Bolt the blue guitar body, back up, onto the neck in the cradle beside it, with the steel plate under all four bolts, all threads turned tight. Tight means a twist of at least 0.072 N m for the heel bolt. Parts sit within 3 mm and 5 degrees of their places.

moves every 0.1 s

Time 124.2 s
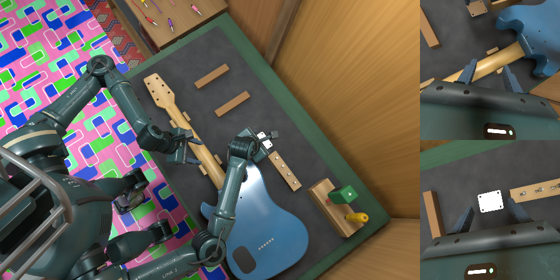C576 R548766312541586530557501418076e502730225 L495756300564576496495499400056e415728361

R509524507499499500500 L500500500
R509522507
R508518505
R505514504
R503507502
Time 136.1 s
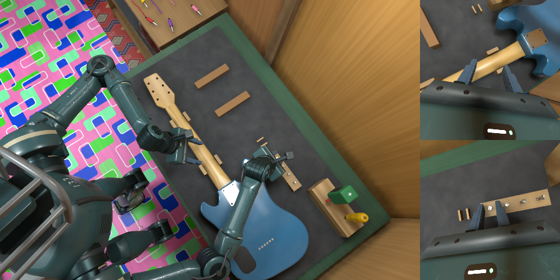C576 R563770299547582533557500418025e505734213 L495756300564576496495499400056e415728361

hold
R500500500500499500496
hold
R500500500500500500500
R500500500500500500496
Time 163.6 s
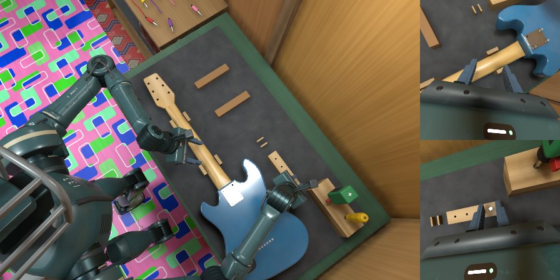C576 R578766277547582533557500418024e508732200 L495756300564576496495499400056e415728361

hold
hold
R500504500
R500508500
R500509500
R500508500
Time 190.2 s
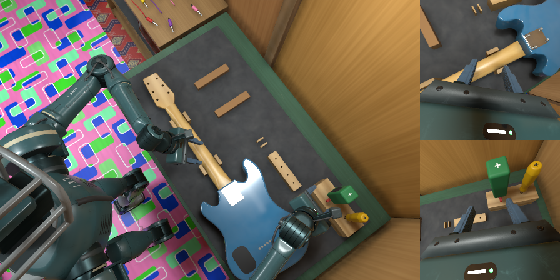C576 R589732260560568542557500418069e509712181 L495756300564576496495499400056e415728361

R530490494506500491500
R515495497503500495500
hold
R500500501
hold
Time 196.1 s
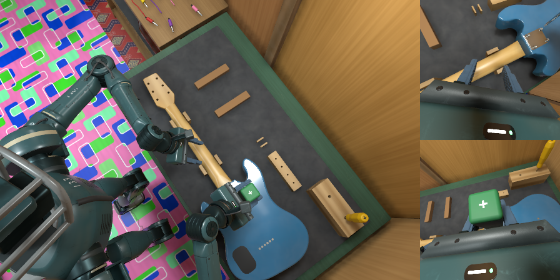C576 R534719266566560545557500418042e506707169 L495756300564576496495499400056e415728361

R497504502
R499505500
R502505497
R502504496
R500504499
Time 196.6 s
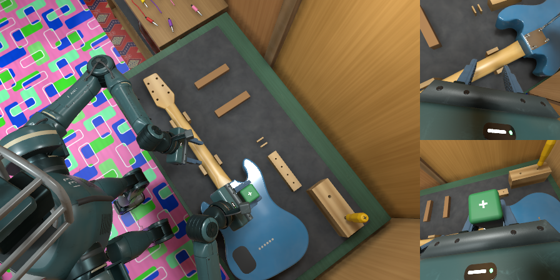C576 R534722265566560546557500418042e505708168 L495756300564576496495499400056e415728361

R500503500500500500500
hold
hold
R500504500
R500506500
R500507500
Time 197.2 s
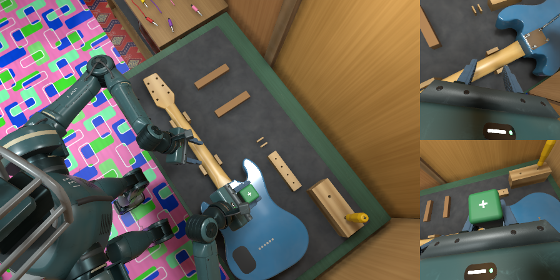C576 R534722265566560546557500418042e505708168 L494756300564576496495499400056e415728361

hold
R501508500
hold
hold
hold
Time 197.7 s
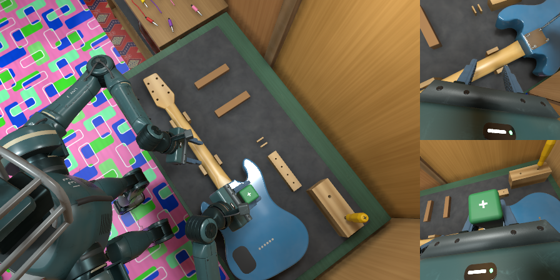C576 R534722265566559546557500418042e505709168 L494756300564576496495499400056e415728361

hold
hold
hold
hold
hold
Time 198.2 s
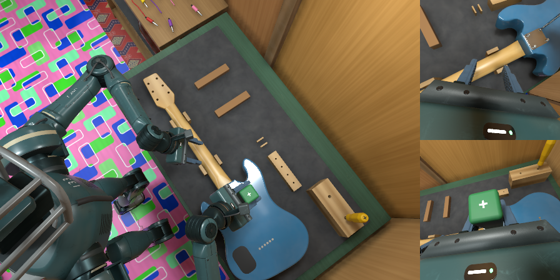C576 R534722265566559546557500418042e505709168 L494756300564576496495499400056e415728361

R501508500
hold
hold
hold
hold
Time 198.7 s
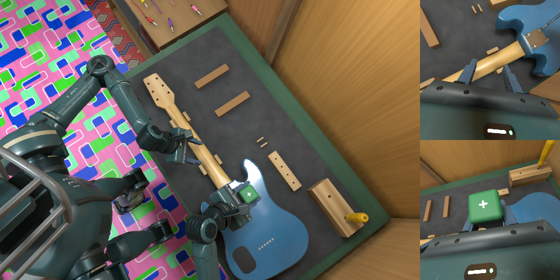C576 R534722265566559546557500418042e505709168 L494756300564576496495499400056e415728361

hold
hold
hold
hold
hold
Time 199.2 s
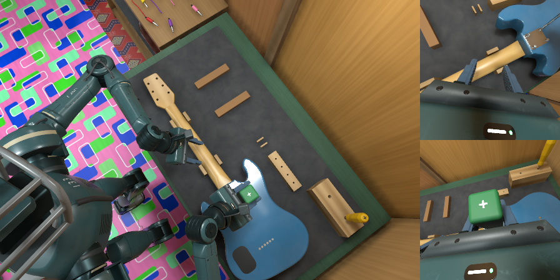C576 R534722265566559546557500418042e505709168 L494756300564576496495499400056e415728361

hold
hold
R501507500
hold
hold
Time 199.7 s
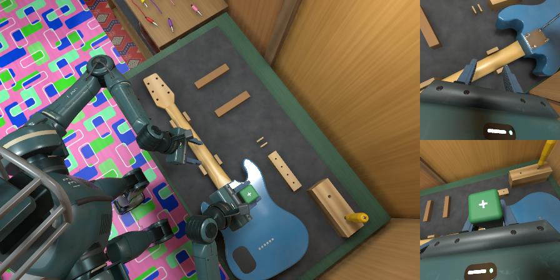C576 R534723265566559546557500418042e505709168 L494756300564576496495499400056e415728361

hold
hold
hold
hold
hold
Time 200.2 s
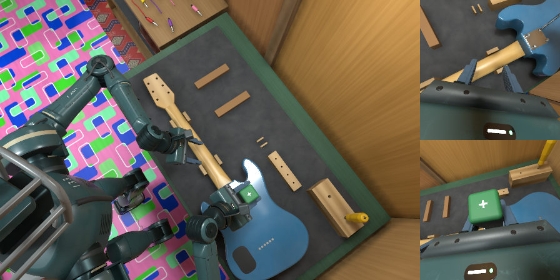C576 R534723265566559546557500418042e505709168 L494756300564576496495499400056e415728361

hold
R501507500
hold
hold
hold
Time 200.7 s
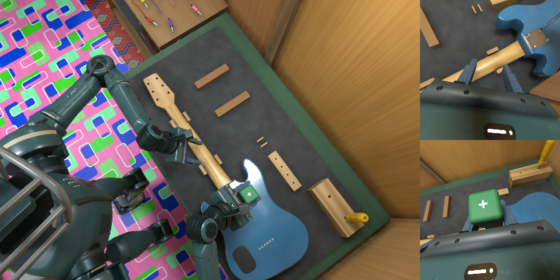C576 R534723265566559546557500418042e505709167 L494756300564576496495499400056e415728361

hold
R501507500
hold
hold
hold
hold
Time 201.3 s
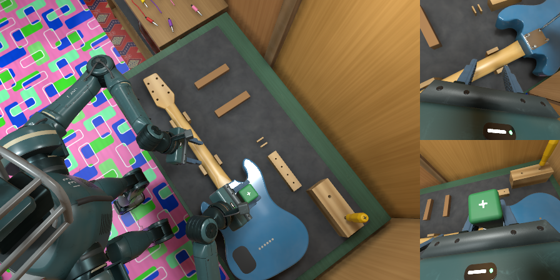C576 R534723266565559547559500419042e505709167 L494756300564576496495499400056e415728361

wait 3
R502503500
R501500500
R501499501500499501500
R500497501500497501500
R499495501500495500500
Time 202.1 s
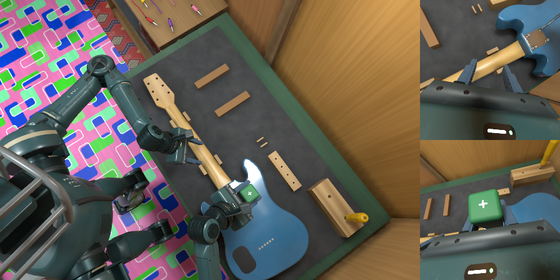C576 R534723266564560548560500420042e505709167 L495756300564576496495499400056e415728361

R499493501500495500500
R499495500500496500500
hold
hold
hold
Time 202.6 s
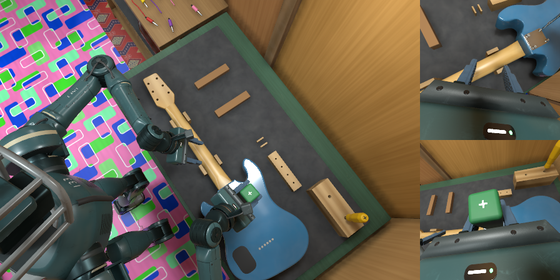C576 R534721266561560551564500424042e504709166 L495756300564576496495499400056e415728361

R494496502500502500500
R486492504500503500500
R476493508500504500500
R471497509500505500500e506489521
R472499509500505500500
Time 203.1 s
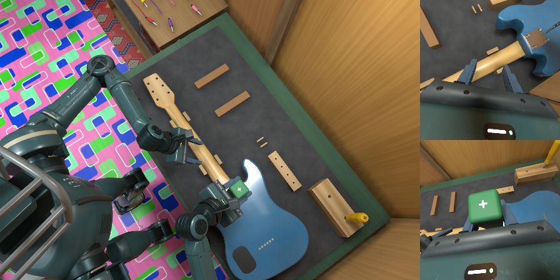C576 R527719268563560548561500421042e507706172 L495756300564576496495499400056e415728361

R477499507500503500500
R487500504500502500500
hold
hold
hold
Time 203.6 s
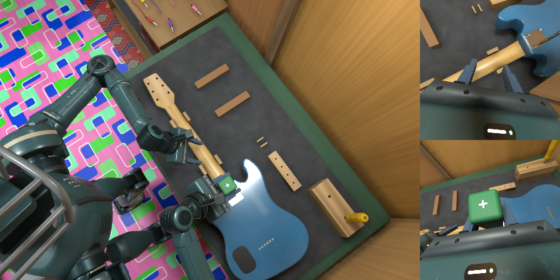C576 R519719271566560545557500418042e508704177 L495756300564576496495499400056e415728361

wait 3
R498502501
R498504502
R499505501
R501504498
R501505497
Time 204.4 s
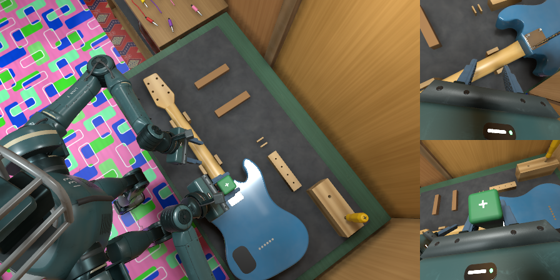C576 R519721271566560546557500418042e508705177 L495756300564576496495499400056e415728361

R500505499
hold
hold
hold
R500504500
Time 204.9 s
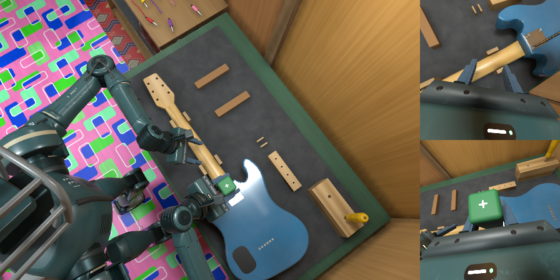C576 R519722271566560546557500418042e508705177 L495756300564576496495499400056e415728361

R500506500
hold
R501507500
R501508500
hold
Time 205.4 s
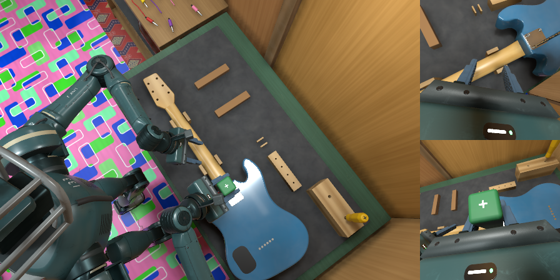C576 R519722270566560546557500418042e508706176 L494756300564576496495499400056e415728361

hold
hold
hold
hold
hold
